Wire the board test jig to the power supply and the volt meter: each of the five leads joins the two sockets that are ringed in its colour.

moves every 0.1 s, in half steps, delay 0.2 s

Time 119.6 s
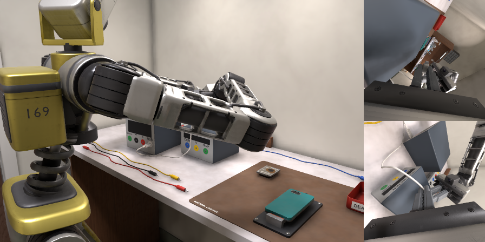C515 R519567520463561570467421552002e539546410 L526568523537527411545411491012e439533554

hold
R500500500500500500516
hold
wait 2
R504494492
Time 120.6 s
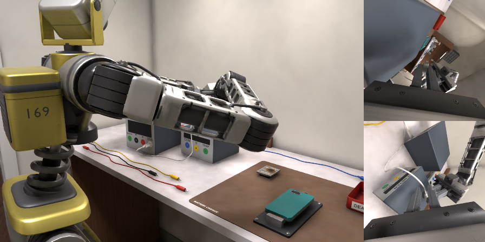C515 R520565518463561570467421552018e540545409 L526568523537527411545411491011e439533554

R476514419 L477494548517504511500
R462532411 L473506556524506515500
R454542412 L473520561531506521500
R452544419500500500500e485504414 L473532561539508527500
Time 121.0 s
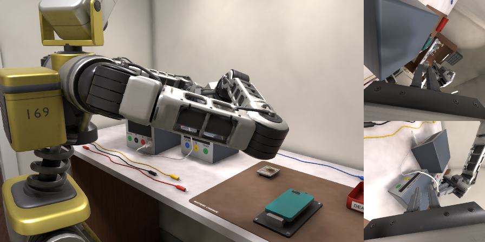C515 R519564504463561570467421552018e541546395 L523566530535535413549414485011e438529555

R458540430 L471540561545508531500
R464534441 L469544562550508533500
R471526453 L467546563554508534500
R480518469 L464542559556508531500
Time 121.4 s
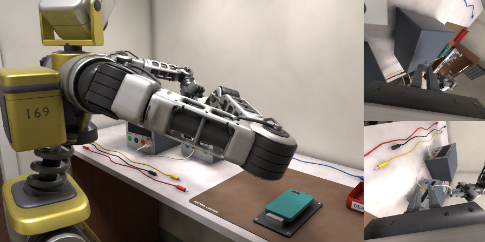C515 R509573486464561570467421552018e538547376 L517572544521563425562433460011e442523553

R491508486 L459540559552508528500
L454540555545506526500
L452538549540504522500e486490507
L448534546533504516500e472498516
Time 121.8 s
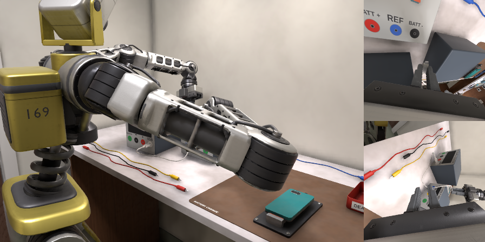C515 R505577479463561570467421552018e535547369 L508581557498590456571470436011e446516550

R500500500 L445532543524504513500
L446528538513502508500
L449524535506502504500e460510518
L451524534e460520518
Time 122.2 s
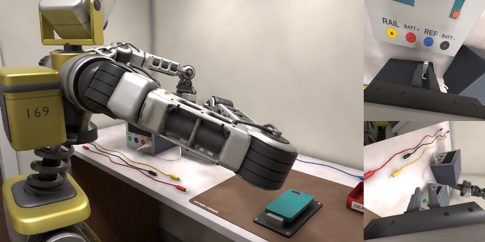C515 R505577479463561570467421552018e535547369 L497589567485597480572497430011e441515553

L456530532500500500500
L468532528
L476530523
L484526521
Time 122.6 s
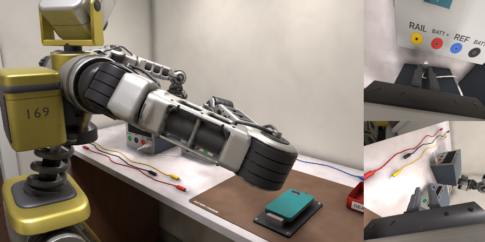C515 R505577479463561570467421552018e535548369 L487595575484597483571500430011e434518557

L488520515
L493512509
L498506505
hold
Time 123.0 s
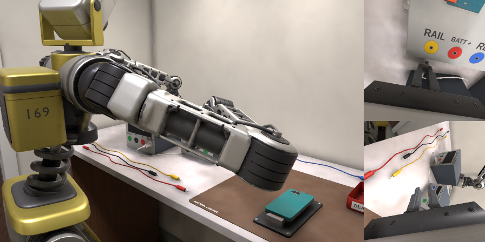C515 R505577479463561570467421552018e535547369 L483600579483597483571500430011e432522557

hold
hold
hold
hold
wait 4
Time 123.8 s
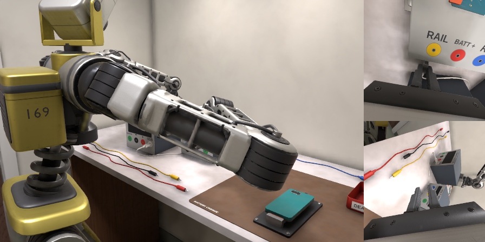C515 R505577479463561570467421552018e535547369 L483601580484597483571500430011e433522557

L503498501
L508498504
L510500505
L509500507
L507500508
L507500508
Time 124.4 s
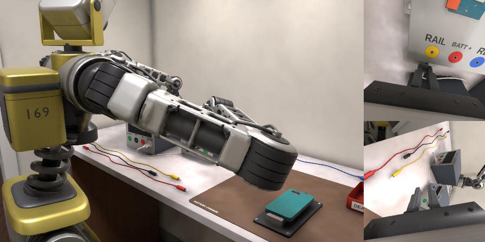C515 R505577479463561570467421552018e535547369 L484601581483597483571500430011e434523557

L509500507
L509500507
L509500507
L510500509
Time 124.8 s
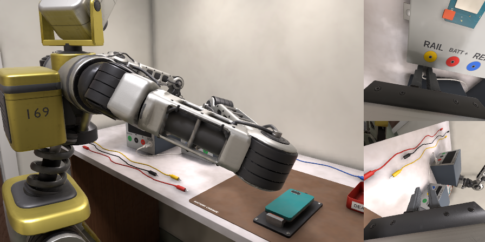C515 R505577479463561570467421552018e535547369 L485601582483597483571500430011e437524555

L510500511
L511500513
L513502512
L514502514
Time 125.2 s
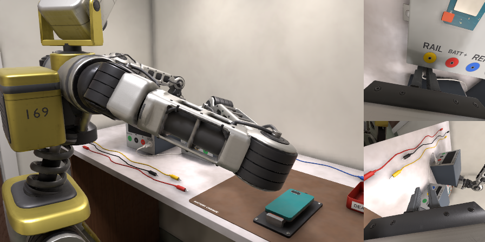C515 R505577478463561570467421552018e535547369 L486601583482597482571500430011e439525554

L514502516
L501502502500500500500
L503502501503500497500
L503502501
